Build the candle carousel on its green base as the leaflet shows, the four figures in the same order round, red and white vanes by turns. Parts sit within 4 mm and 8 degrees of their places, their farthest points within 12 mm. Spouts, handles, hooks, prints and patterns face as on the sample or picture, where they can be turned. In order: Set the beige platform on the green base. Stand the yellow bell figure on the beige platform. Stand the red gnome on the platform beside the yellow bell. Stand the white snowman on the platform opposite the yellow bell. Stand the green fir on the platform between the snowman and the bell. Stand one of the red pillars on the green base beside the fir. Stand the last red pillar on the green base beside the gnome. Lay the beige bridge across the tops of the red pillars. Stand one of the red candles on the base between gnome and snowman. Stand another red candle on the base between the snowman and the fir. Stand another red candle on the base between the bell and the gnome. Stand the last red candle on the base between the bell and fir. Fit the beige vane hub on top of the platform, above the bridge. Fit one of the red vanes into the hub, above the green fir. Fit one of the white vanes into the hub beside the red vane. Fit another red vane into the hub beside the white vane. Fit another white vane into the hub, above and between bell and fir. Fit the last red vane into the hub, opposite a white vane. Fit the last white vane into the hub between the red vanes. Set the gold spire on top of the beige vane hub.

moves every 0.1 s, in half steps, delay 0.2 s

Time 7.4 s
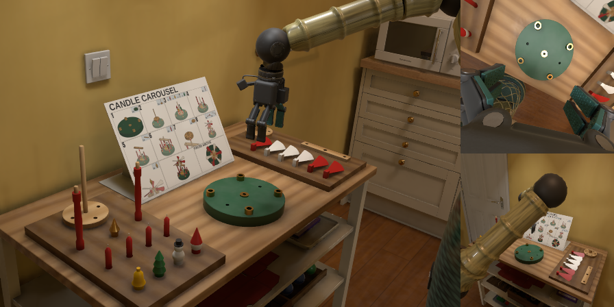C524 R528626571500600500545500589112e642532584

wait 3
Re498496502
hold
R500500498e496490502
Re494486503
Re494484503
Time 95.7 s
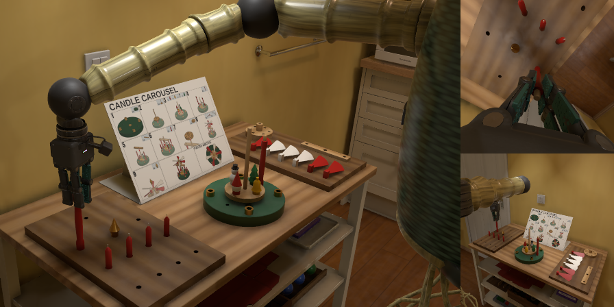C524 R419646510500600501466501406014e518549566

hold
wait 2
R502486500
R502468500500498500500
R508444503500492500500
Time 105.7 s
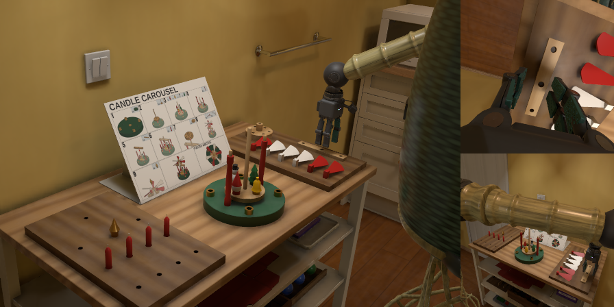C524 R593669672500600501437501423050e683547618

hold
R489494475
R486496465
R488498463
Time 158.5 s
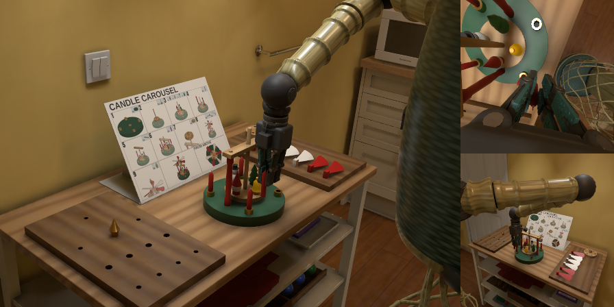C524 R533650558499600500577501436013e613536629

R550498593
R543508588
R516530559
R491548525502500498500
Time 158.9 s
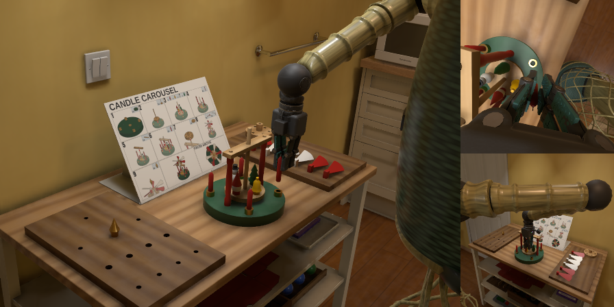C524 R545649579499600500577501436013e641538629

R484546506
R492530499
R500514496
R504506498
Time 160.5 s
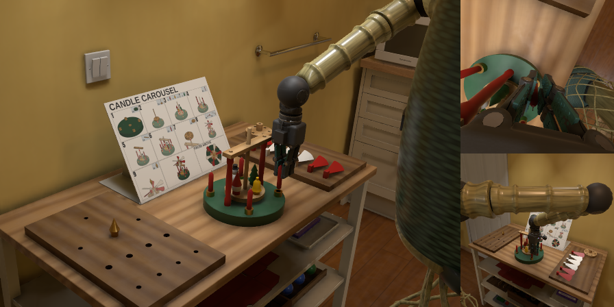C524 R546660587500600501577501436013e639540629

R500498498
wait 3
R500504498500500502500
R500510496500500504500
R500512496
R500512498
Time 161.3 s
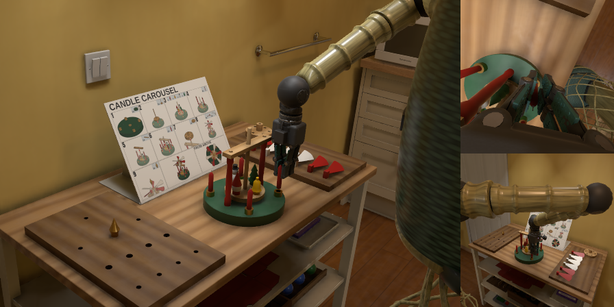C524 R546660587499600501577501436013e640540629

R500510498
R500510498
hold
hold
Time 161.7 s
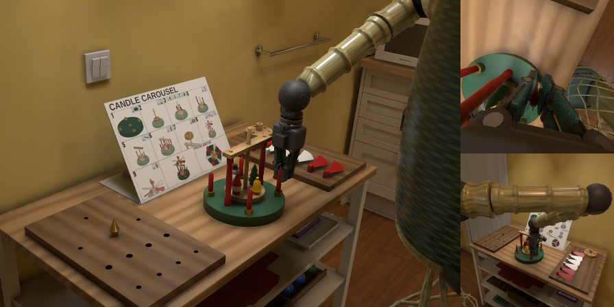C524 R546663586498600501577502436013e639541629

hold
R500510498
R500518498e492510501
R500522500
R500522500
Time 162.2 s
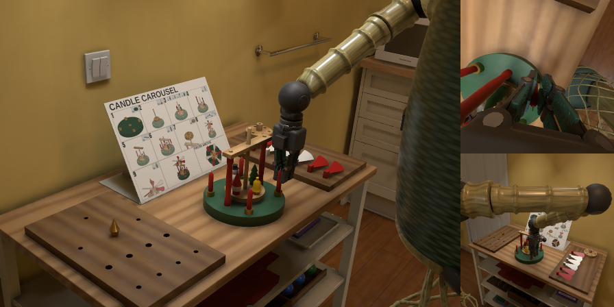C524 R546664586498600501577502436013e638541630

R500516498
hold
R500508498
R500502498
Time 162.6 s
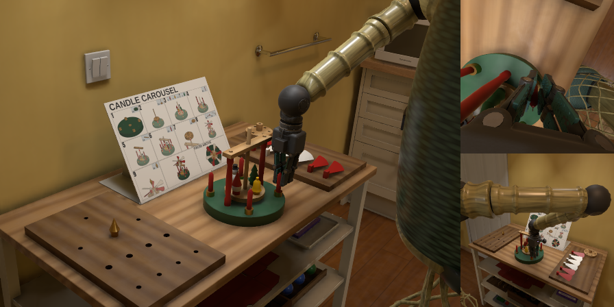C524 R546666586497600500577502436013e637542630

R500500498
hold
hold
R500500500500500500513
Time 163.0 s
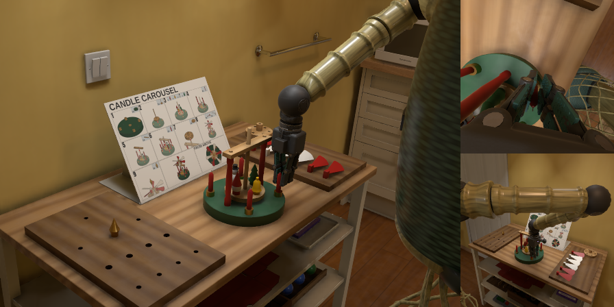C524 R546666586498600501577502436013e637542630

hold
hold
hold
hold
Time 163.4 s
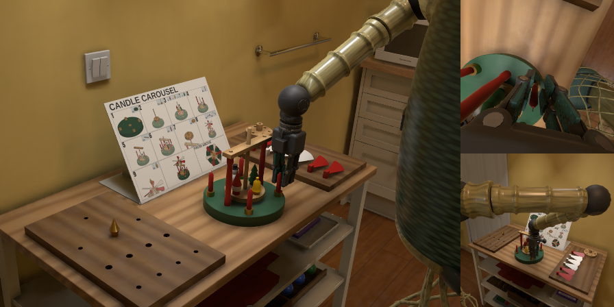C524 R546666586498600501577502436026e637542630

hold
R500484498500500500518
R502464498
R506436499
R512418503
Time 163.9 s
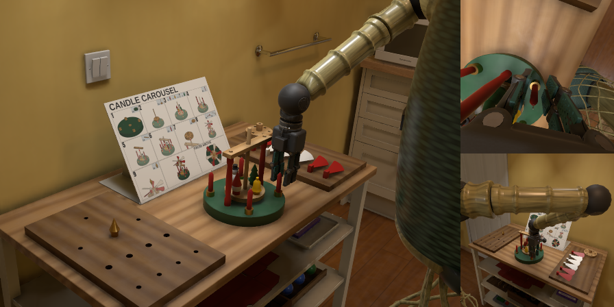C524 R546662586498600501577502436044e640541629

R532426519
R544448542
R532474573
R508492596
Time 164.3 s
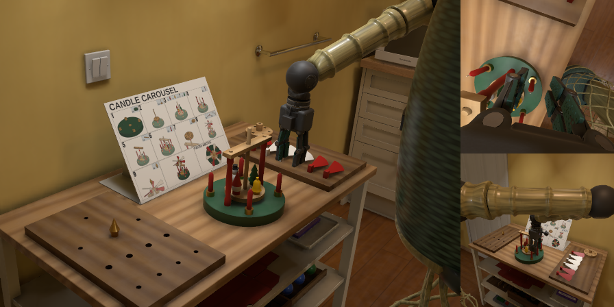C524 R551648589497600501577502436044e652540628

R491504605
R485506606502500498500
R485506604
R482508602
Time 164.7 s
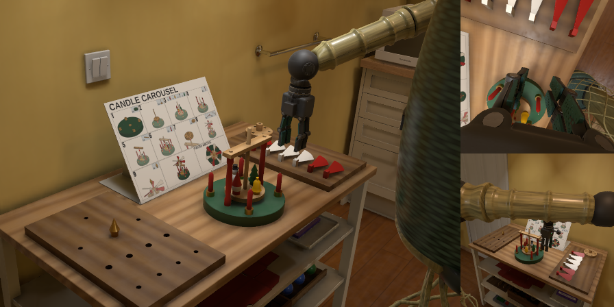C524 R552647610498600500577502436044e663542625

R480510603
R478508603e469494507
R480508603e465498508
R480508603e459496508
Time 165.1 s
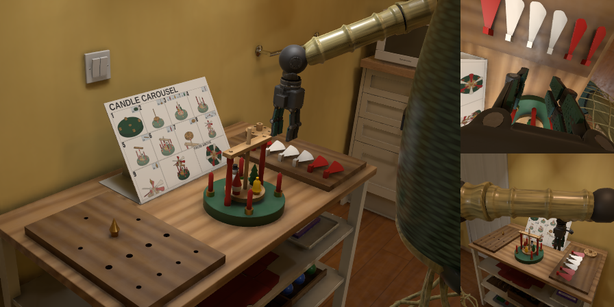C524 R549649633499600500577501436044e659541626

R480508603502500500500e451496509
R480508603
R480510601
R478508601502500500500
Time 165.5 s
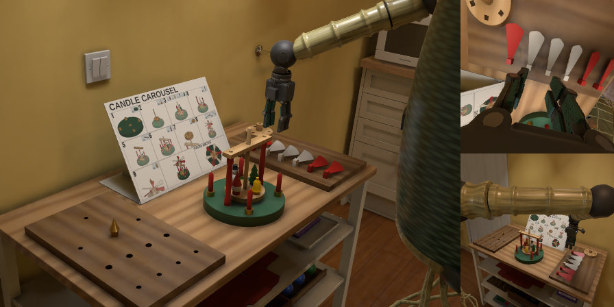C524 R545651656499600500577501436044e650539628

R478508601
R480510603
R482512600
R482514596502500498500
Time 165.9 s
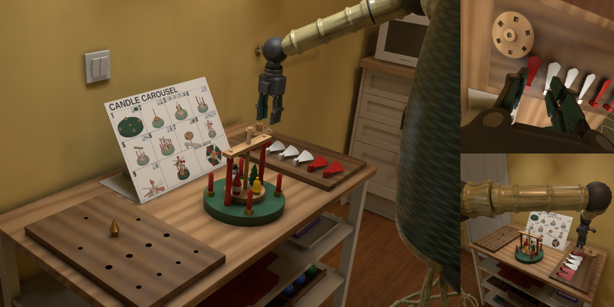C524 R541653679499600500577500436044e637539630

R484518582
R484522562
R492522535
R497518510
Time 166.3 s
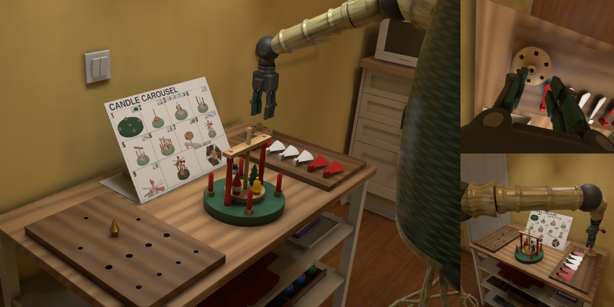C524 R537657699500600499577499436044e620543630

R498508498
R495498492
hold
hold
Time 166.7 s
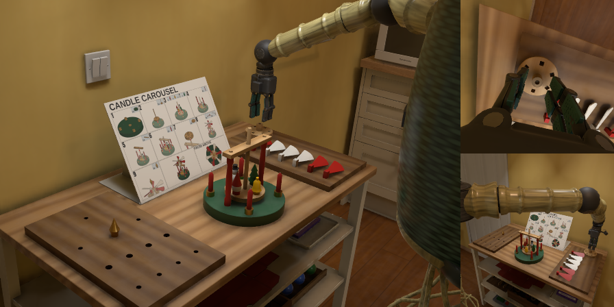C524 R537661704500600500577500436044e614547629

hold
R503498494
R503506494
R501518492
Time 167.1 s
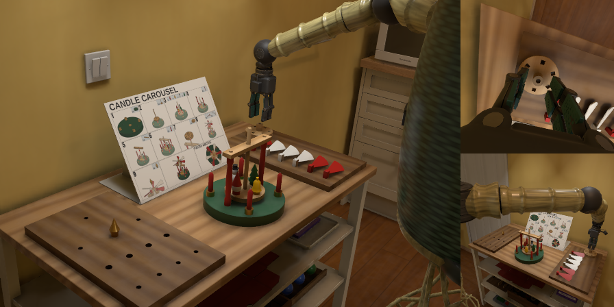C524 R536660703500600500577500436044e615545629

R499530492
R499540494
R502540496502500500500
R502530496
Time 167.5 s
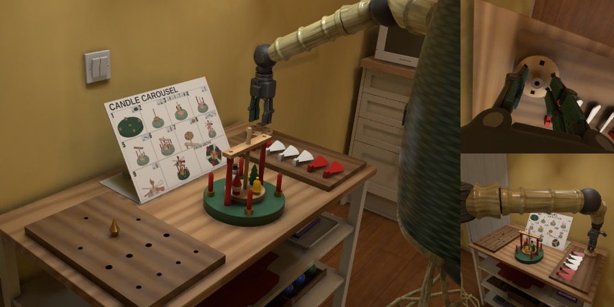C524 R536665703500600500577500436044e614547629

R500516496
hold
hold
hold
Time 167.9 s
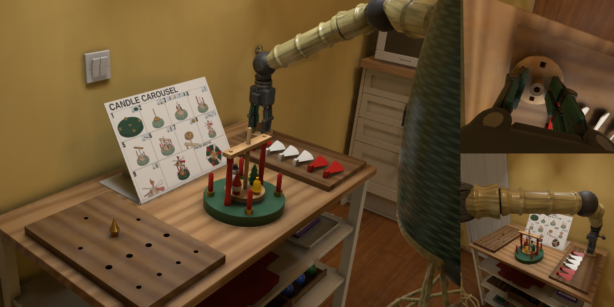C524 R536671702500600501577500436044e612551628

hold
R502500498500500500460
R502502498500500500460
R502502500500500500460
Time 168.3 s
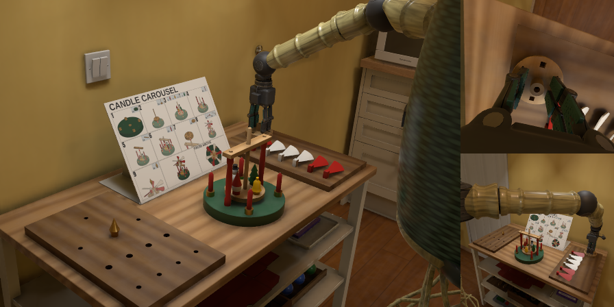C524 R536671702500600501577500436044e611551628

hold
hold
hold
hold
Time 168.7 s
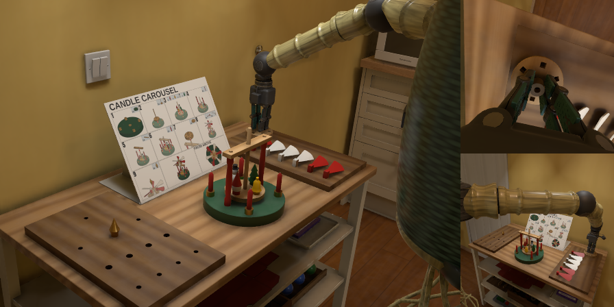C524 R536671702500600501577500436021e611552628

hold
R502484498
R500462496
R499430488
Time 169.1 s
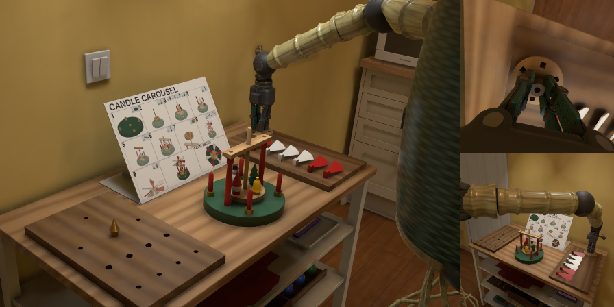C524 R537671702500600501577500436021e611552628

R497408472
R495400452
R491408433
R485420417
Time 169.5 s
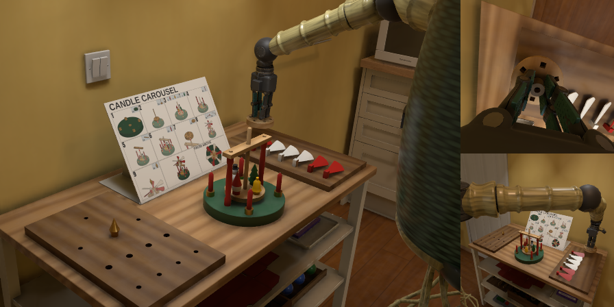C524 R536655699500600501577501436021e618544629

R484432403
R483442393
R483452389
R482458387
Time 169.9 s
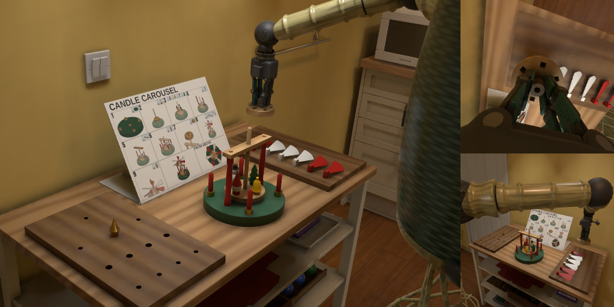C524 R534640682500600502577501436021e631534629

R482464385
R484466385e522506500
R484466385e520502498
R484466387e512498499
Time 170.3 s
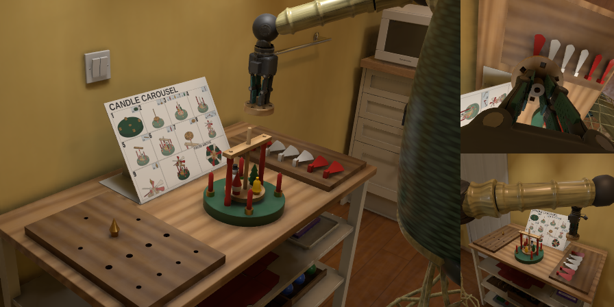C524 R530631659500600502577501436021e638531629

R483466389
R483468393
R485472395
R487470395
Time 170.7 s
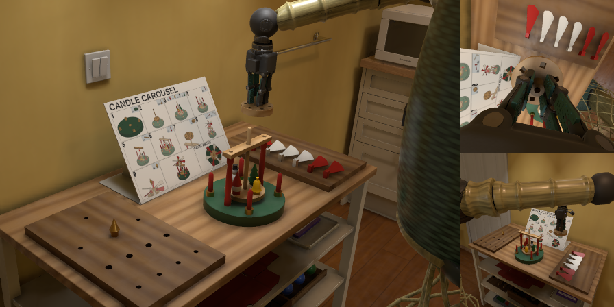C524 R527623635500600502577501436021e640529629

R490470399
R490470401
R490472403
R488472399e464482498
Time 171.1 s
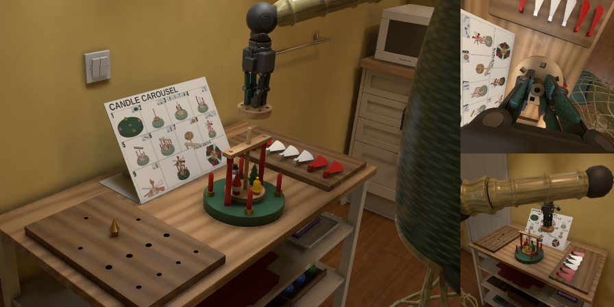C524 R523616611500600502577501436021e638526628

R485472393e455482497
R486480399
R485492415
R491508449498498500500
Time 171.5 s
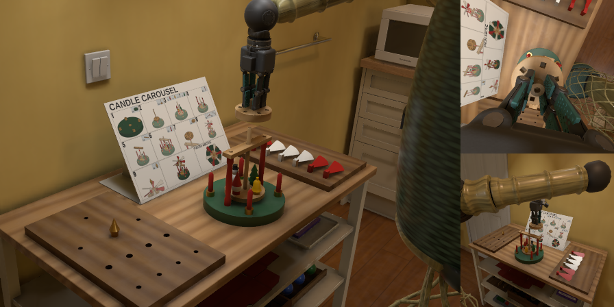C524 R520611589500600502577501436021e630521628

R498518482
R502516500
R500508502
R500502496
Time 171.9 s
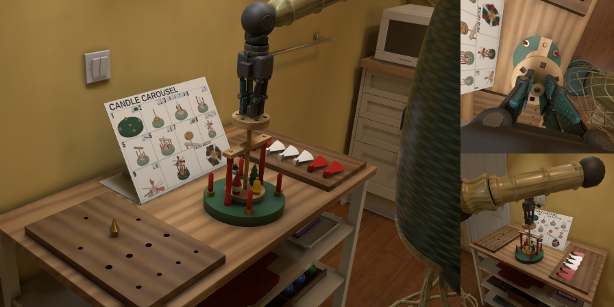C524 R519613580500600501577501437021e623519627

R499500494
hold
hold
hold
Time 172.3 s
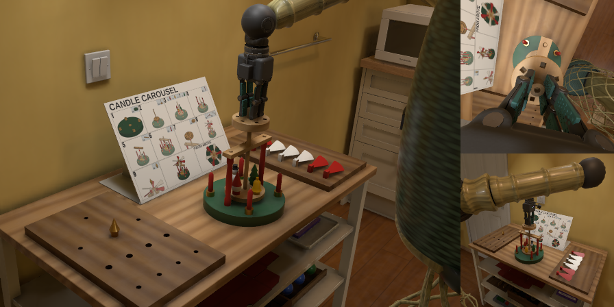C524 R519614580500600501577501437021e623519627

hold
R498502498502502500500
R498506498502504500500
R498510500
